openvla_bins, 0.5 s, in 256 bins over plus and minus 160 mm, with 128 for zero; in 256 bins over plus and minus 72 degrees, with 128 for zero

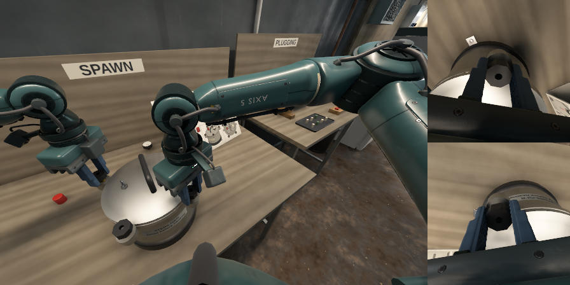R -52 118 333, 1 80 60, -59 49 -64, 29. L -300 87 372, -1 79 61, 3 -61 79, 29. Base. Camera 476, 0 -80 -60

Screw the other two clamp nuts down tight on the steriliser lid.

128 128 128 128 207 188 59 128 128 128 127 212 192 59 128 128 128
